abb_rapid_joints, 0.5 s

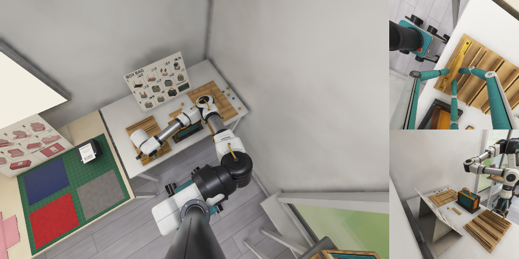R joints 66 18 -95 120 63 -91 103, 382 72 63, 0 0 -100, 100 0 0, 26, tips 0 -19 199, 17 10 199, -17 10 199. Torso joints 439. Base. Camera 30 -33 1133, 31 -18 -93, -50 -87 0
MoveAbsJ [66.1,18.5,-95.5,120.0,63.3,-90.6,102.6], vmax, fine, tool0;
g_MoveTo 26.1;
Set_thumb [0.0,-19.0,199.4];
Set_index [17.0,9.7,199.4];
Set_middle [-17.0,10.1,199.2];
Set_torso [439.4];
Set_base [0.0,0.0,0.0];

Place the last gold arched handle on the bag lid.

g_MoveTo 8.4;
Set_thumb [0.0,-8.6,199.4];
Set_index [9.0,5.6,199.3];
Set_middle [-10.0,5.0,199.2];
Set_base [-0.2,0.1,0.0];
